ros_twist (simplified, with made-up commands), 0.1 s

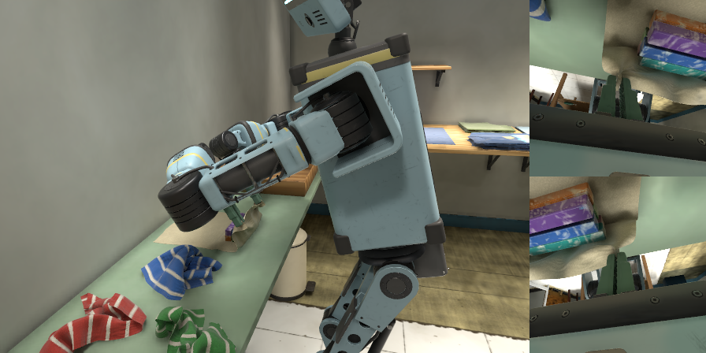R 320 -90 84, -51 1 -86, -1 -100 -1, 2. L 322 80 86, -52 0 -86, 0 -100 0, 8. Base. Camera -40 988 548, 28 -90 -32, -96 -28 -3

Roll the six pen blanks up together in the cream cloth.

right_twist: {linear: {x: 0.080, y: 0.003, z: -0.022}, angular: {x: -0.04, y: 0.48, z: 0.05}}
right_gripper: {position: 0.002}
left_twist: {linear: {x: 0.080, y: 0.000, z: -0.017}, angular: {x: 0.00, y: 0.43, z: 0.00}}
left_gripper: {position: 0.006}
cmd_vel: {linear: {x: 0.000, y: 0.000}, angular: {z: 0.00}}
